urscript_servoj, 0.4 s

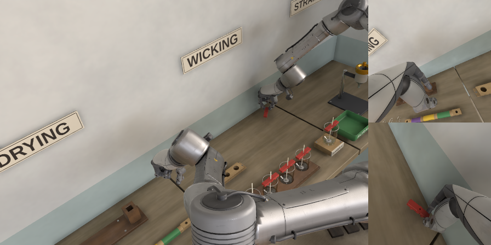R joints 86 54 -125 77 -134 13 -111, 708 -347 33, 9 -15 -98, 95 33 4, 3, tips 16 36 134, 17 63 135, 7 47 73, -11 44 65. L joints 90 83 -107 121 49 -47 81, 646 348 252, 0 0 -100, -100 -5 0, 14, tips 15 -29 134, 16 -71 136, 7 -47 80, -11 -44 71. Torso joints 777. Base. Camera 96 775 1040, 56 -53 -64, -76 -64 -14
servoj([1.5055, 0.9412, -2.1902, 1.3402, -2.3356, 0.2262, -1.9457]) # right
rq_move(247) # right
set_thumb([0.016, 0.036, 0.134]) # right
set_index([0.017, 0.063, 0.135]) # right
set_middle([0.007, 0.047, 0.073]) # right
set_ring([-0.011, 0.044, 0.065]) # right
servoj([1.5722, 1.4449, -1.8657, 2.1060, 0.8638, -0.8179, 1.4152]) # left
rq_move(222) # left
set_thumb([0.015, -0.029, 0.134]) # left
set_index([0.016, -0.071, 0.136]) # left
set_middle([0.007, -0.047, 0.080]) # left
set_ring([-0.011, -0.044, 0.071]) # left
set_torso([0.777])
set_base([0.000, 0.000, 0.0000])

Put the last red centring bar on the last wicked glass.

servoj([1.5430, 0.9775, -2.0271, 1.6226, -2.4191, 0.5763, -1.8078]) # right
rq_move(255) # right
set_thumb([0.016, 0.046, 0.131]) # right
set_index([0.019, 0.054, 0.132]) # right
set_middle([0.007, 0.047, 0.068]) # right
set_ring([-0.011, 0.045, 0.061]) # right
servoj([1.5712, 1.4439, -1.8659, 2.1039, 0.8639, -0.8165, 1.4147]) # left
rq_move(221) # left
set_thumb([0.014, -0.029, 0.134]) # left
set_index([0.017, -0.070, 0.135]) # left
set_middle([0.007, -0.047, 0.079]) # left
